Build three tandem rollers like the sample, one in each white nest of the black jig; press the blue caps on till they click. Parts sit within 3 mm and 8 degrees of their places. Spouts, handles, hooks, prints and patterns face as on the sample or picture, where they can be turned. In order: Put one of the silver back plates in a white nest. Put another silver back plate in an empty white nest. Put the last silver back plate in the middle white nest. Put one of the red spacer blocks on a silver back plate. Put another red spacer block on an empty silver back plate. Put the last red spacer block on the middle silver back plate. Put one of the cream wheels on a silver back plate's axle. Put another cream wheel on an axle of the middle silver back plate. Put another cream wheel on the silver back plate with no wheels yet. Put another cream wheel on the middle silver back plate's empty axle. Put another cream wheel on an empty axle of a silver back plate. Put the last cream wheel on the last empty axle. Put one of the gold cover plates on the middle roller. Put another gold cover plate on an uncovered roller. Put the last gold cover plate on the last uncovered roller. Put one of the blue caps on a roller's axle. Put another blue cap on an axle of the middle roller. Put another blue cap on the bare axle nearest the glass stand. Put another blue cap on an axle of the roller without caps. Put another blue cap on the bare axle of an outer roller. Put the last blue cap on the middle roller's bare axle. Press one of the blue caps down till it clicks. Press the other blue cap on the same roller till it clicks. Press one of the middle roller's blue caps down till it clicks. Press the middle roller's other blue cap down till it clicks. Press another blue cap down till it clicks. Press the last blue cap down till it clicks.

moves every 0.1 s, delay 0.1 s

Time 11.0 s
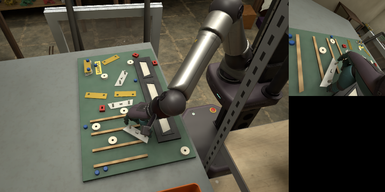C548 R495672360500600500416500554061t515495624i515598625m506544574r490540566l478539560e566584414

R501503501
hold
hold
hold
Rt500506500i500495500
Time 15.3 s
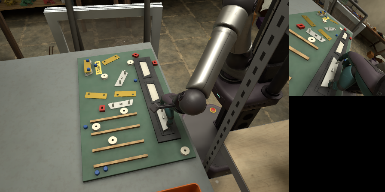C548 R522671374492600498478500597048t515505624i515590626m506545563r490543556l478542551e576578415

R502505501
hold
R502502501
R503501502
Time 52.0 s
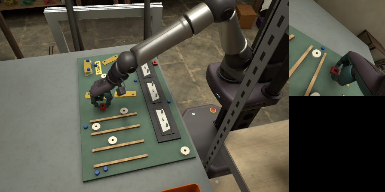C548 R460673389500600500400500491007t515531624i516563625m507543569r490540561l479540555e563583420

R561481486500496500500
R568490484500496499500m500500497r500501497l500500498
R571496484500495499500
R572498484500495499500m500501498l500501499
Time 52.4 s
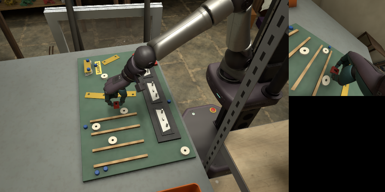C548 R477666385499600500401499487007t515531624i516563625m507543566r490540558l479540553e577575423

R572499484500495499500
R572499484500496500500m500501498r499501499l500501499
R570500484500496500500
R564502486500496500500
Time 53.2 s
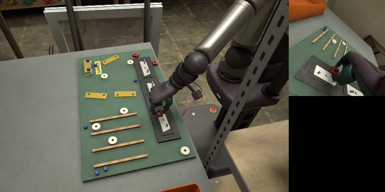C548 R517667375500600500402500478007t515531624i515563625m507545563r490543556l478542551e601568433

hold
hold
hold
hold
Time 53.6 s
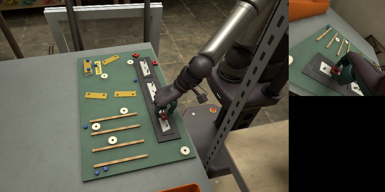C548 R521670374500600500403500477007t515531624i515563625m507545563r490543556l478542551e601568432

R500501501
R500503502
R500505502
R500505502
R501505501
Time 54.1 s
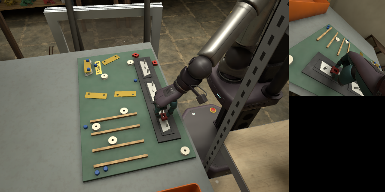C548 R521671374500600500403500477007t515531624i515563625m507545563r490543556l478542551e601568432

R501504501
R501504501
R500504501
R500504501
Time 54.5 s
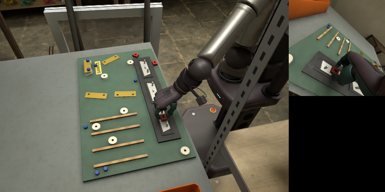C548 R521672374500600500403500477007t515531624i515563625m507545563r490543556l478542551e601568431

R500504501
hold
hold
R501500501
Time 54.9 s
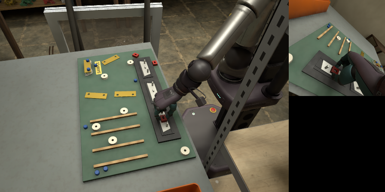C548 R521674374500600500403500477007t515531624i515563625m507545563r490543556l478542551e600568430

hold
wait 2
Rt501506499i501494499
R500498501t500499500i500499500
R500497501t500498500i500502500
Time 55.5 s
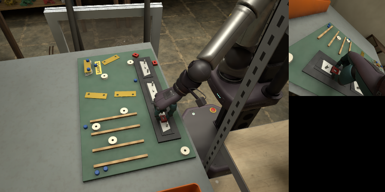C548 R521674374500600500403500477008t515531624i515564625m507545563r490543556l478542551e600568430

R500494502t500496500i500504500
R501489502t500493500i500507500m500500502r500499502l500499501
R500484502m500499506r500496504l501498505
R499481506499503501500i500503500r500499505l500499503
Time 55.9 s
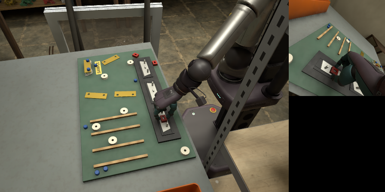C548 R521673374500600500403500477012t515528625i515567626m507545563r490543556l478542551e600568431

R497480511499507501500m499500506r500499503l501498506
R495485520500513500500m499500506r500501505
R493491528500518500500
R491496534500522500500l500500502
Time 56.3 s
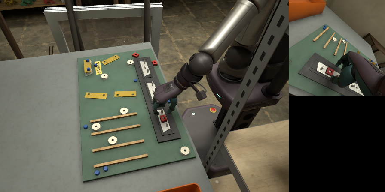C548 R520667377500600499401500483019t515523625i515571626m506544570r490541561l479539557e603567435

R490498538500524500500m500500502r500500502
R490499540500525500500
R489500541500525500500r500499501
R489500541500526500500r500499501
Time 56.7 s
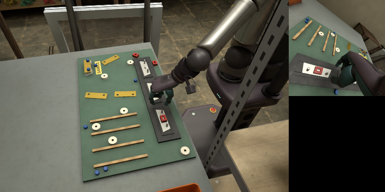C548 R517666388500600499400500508019t515523625i515571626m506543574r490541565l478539559e603567436

R489500541501526500500
R489499540501526500500
R489499540501526500500
R489499540500526500500
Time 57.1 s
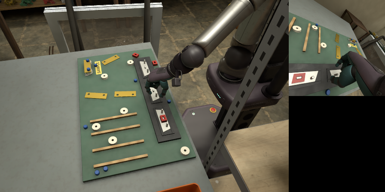C548 R513666401500600500407500536019t515523625i515571626m506543574r490540566l478539559e603567435

R490500541500526500500
R489500541500526500500
R489500540500525500500
R489499540500525500500
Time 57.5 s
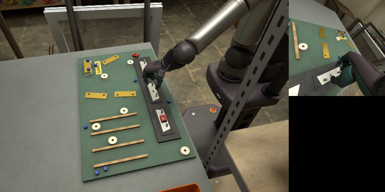C548 R510666413500600500421500561019t515523625i515571626m506543574r490540566l478539559e601568433

R490500540500525500500
R489499541501526500500
R489500541501526500500
R489499541501526500500
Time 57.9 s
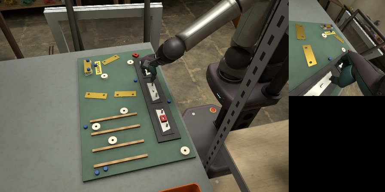C548 R506666426500600500441500580019t515523625i515571626m506543574r490540566l478539559e597569430

R490500540500526500500
R490499540500526500500
R489500540500526500500
R489500540500525500500
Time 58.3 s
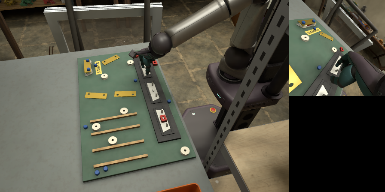C548 R502666438500600500466500594019t515523625i515571626m506543574r490540566l478539559e591571425

R489500540500525500500
R490499541500526500500
R490499541500526501500
R490499541501526501500
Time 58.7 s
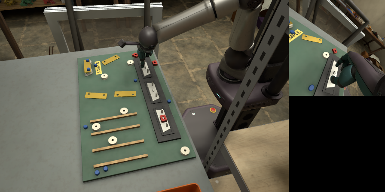C548 R499666451500600500493500600019t515523625i515571626m506543574r490540566l478539559e582574422

R490499540501525500500
R489500540500526500500
R489500540500525500500
R490500539500525500500
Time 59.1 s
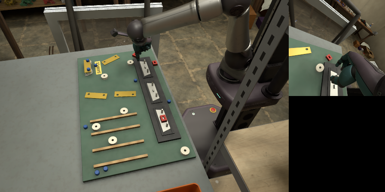C548 R495666463500600501522499598019t515523625i515571626m506543574r490540566l478539559e572579420

R491501536500523500500
R493507529500519500500
R495515522500514500500
R498519513
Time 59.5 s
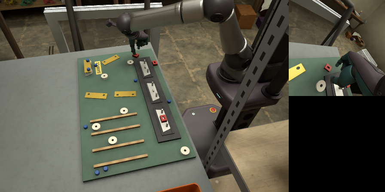C548 R492666475500600501546499589019t515523625i515571626m506543574r490540566l478539559e560585421

R499519507
R500514503
hold
hold
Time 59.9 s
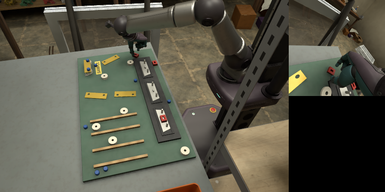C548 R491672478500600501552499585019t515523625i515571626m506543574r490540566l478539559e555588422

hold
hold
R500501502t500502500i500498500
R500503503499500500500t500506499i500494499m500500499r500500499
R500507504t500501500i500499500m500501500r500500501
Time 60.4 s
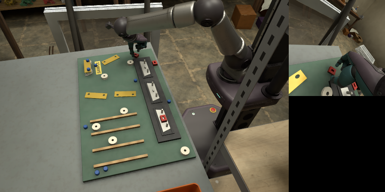C548 R491673478500600501552499585019t515523625i515571626m506543574r490540566l478539559e555589422

R500509504t500505499i500495499r500500499
R500509503t500499500i499500500m500500501r500500501
R501508501t500504499i500495499m500500499r500500499
Rt500499500i500501500m500500501r500500501
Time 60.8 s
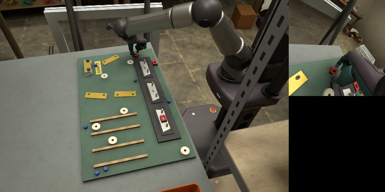C548 R491675479500600500552500585014t515527624i515567625m506544574r490540566l478539559e554589422

hold
Rt500498501m500500501
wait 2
R500500501t500506500i500497500
hold
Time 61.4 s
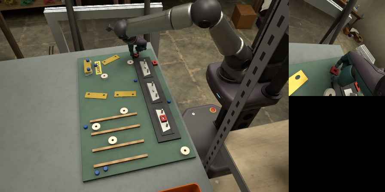C548 R491677479500600500552500585015t515526625i515568625m506544574r490540566l478539559e553590422

R500501501t500506500i500496501
Rt500505500i500496500
Rt500502499i500498499r500500499
R501499500t501506498i501494498m500500498r500500498l501500499
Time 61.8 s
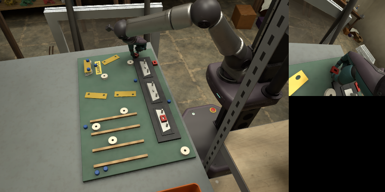C548 R491677479500600500552500585008t515531625i515565626m506543574r490540566l478539559e553590422

R501498500t501510497i501490497m500500497r500500497l501500497
R501494500t501511497r500500497
R501489500t501511497i501490497m500500497r500500497
R501483500500498500500i502490497m500500497r500500497l500500498
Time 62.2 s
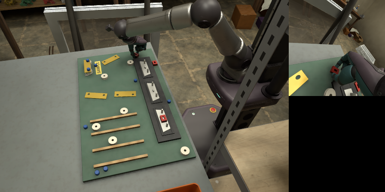C548 R491677479500600500552500585007t515532624i515564625m506544572r490540564l479539557e553590422

R502475498500494500500m500500497r500500497l500500498
R503470496500489500500m500500497r500500497l500501498
R505473494500483500500
R505481492500479500500i501490497m500500497r500501497l500501498
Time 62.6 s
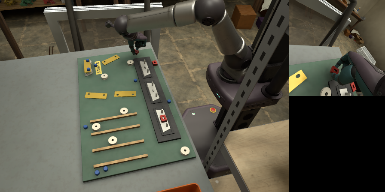C548 R491670479500600500548500588007t515532624i516564625m506544568r490540560l479540554e557587422

R505490491500476500500
R505496490500475500500t501511497m500500497l500501498
R506498490500474500500m500500497r499501498l500501498
R506499490500474500500
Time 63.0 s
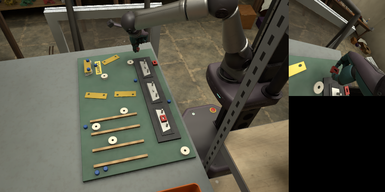C548 R492666476500600500525500597007t515532624i516564625m506544565r490541558l478541552e566581423

R506499490500474501500
R505500490500474501500m500501499r500502499
R505500490500474500500
R505500490500474500500
